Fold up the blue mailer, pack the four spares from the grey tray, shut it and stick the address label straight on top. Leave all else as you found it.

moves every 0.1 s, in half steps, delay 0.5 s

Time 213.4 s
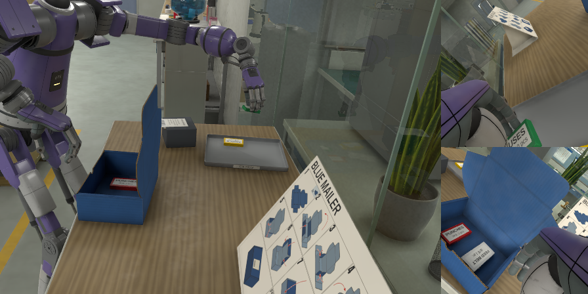C525 R416611463500600500598500522035t515522624i521572626m504571625r487572622e324538460 L538619599510599493478509597034t514480624i520431625m504431626r488437622e465569657

L381526448503518489500
L377530446504518486500
L375530446504516486500
L378528445504516486500
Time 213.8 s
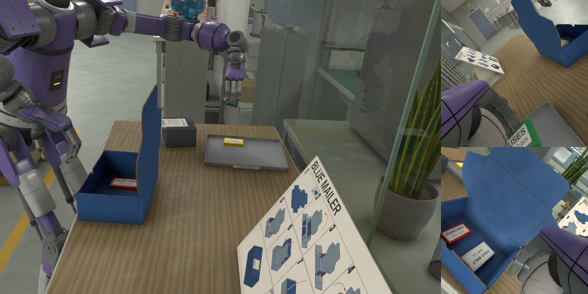C525 R416612463500600500598500522035t515522624i521572626m504571625r487572622e324538460 L518615596501599487508513599034t514480624i521431625m504431625r488437622e460567664

L384528441503514487500e505506495
L392526435503512487500
L405522427501508489500
L415520418502504491500
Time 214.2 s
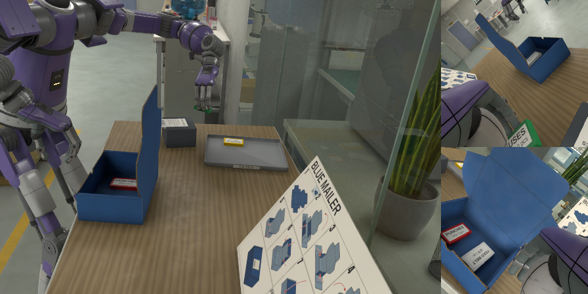C525 R416611463500600500598500522035t515522624i521572626m504571625r487572622e324538460 L494619586507599489523509597034t514480624i521431625m504431625r488437622e454566671

L428518408t500490499i500506499
L443512400501496496500t500492499i500505499m500504499
L459508391499490496500e548562384
L466506379497486497500t500490499i500506499e542562368
